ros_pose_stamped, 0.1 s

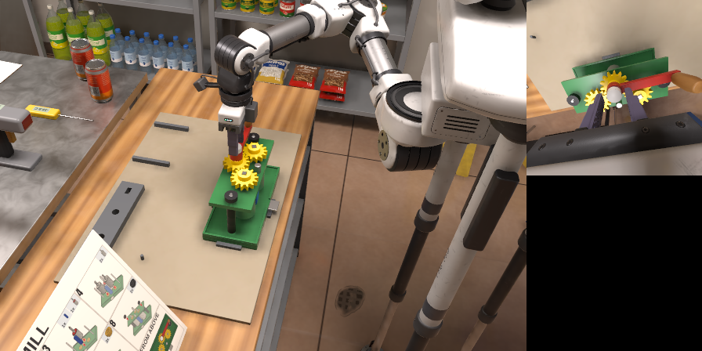R 605 -24 205, 0 1 -100, -1 -100 -1, 38. Base. Camera 372 836 938, 14 -72 -68, -98 -22 3
pose: {position: {x: 0.6054, y: -0.0241, z: 0.2049}, orientation: {x: -1.000, y: 0.003, z: 0.000, w: 0.003}}
gripper: {position: 0.0377}
base: {forward: 0.0000, left: 0.0000, turn_left: 0.000}

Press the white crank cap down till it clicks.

pose: {position: {x: 0.6052, y: -0.0250, z: 0.2139}, orientation: {x: -1.000, y: 0.003, z: 0.000, w: 0.003}}
